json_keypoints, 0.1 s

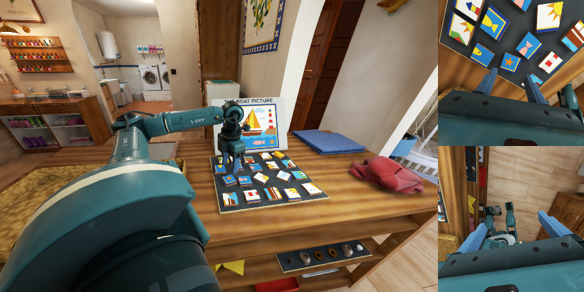R 357 -215 398, 0 0 -100, 0 -100 0, 110. L 358 430 95, 0 1 -100, -6 -100 -1, 58. Base. Head 57 30. Camera 78 76 441, 47 73 -50, 84 -55 0
{"right": {"points": [356.9, -214.5, 518.3, 357.0, -149.5, 398.3, 357.0, -279.5, 398.3]}, "left": {"points": [357.7, 429.2, 215.3, 355.6, 391.6, 94.9, 360.2, 469.1, 95.6]}, "base": [0.0, 0.0, 0.000], "head": [0.994, 0.523]}

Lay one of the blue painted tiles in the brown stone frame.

{"right": {"points": [357.1, -214.5, 518.2, 357.1, -149.4, 398.2, 357.1, -279.4, 398.2]}, "left": {"points": [356.7, 429.8, 177.3, 350.0, 392.8, 56.9, 364.1, 469.1, 57.6]}, "base": [0.1, 0.0, 0.000]}
